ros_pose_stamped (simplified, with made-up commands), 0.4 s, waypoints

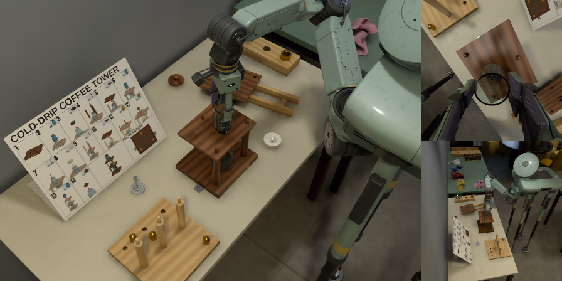R 537 127 278, 0 1 -100, 87 -49 -1, 53. Base. Camera 41 770 1156, 40 -48 -78, -76 -65 0
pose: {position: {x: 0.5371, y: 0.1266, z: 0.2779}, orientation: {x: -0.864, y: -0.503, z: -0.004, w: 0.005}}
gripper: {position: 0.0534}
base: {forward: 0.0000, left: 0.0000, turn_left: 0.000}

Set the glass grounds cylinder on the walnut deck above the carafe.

pose: {position: {x: 0.5372, y: 0.1267, z: 0.2730}, orientation: {x: -0.864, y: -0.503, z: -0.004, w: 0.005}}
gripper: {position: 0.0417}
base: {forward: 0.0001, left: 0.0000, turn_left: 0.000}
